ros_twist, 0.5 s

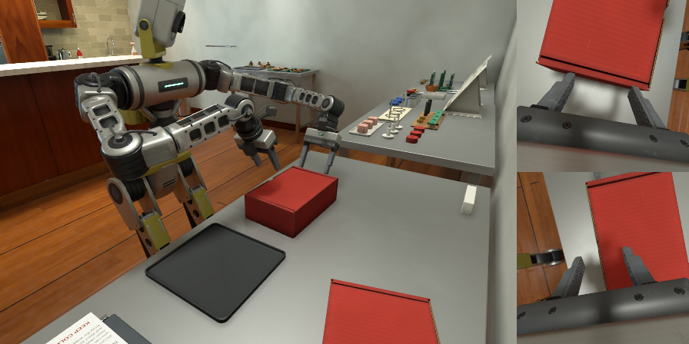R 437 40 942, 9 47 -88, 100 -4 8, 58. L 511 207 889, -2 -50 -86, -100 2 1, 80. Base. Camera 904 -662 1301, -53 74 -42, 82 57 -1

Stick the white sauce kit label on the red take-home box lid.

right_twist: {linear: {x: 0.057, y: -0.291, z: 0.012}, angular: {x: -0.28, y: -0.68, z: -0.26}}
right_gripper: {position: 0.042}
left_twist: {linear: {x: 0.000, y: 0.008, z: 0.045}, angular: {x: 0.00, y: 0.00, z: 0.00}}
left_gripper: {position: 0.077}
cmd_vel: {linear: {x: 0.000, y: 0.000}, angular: {z: 0.000}}
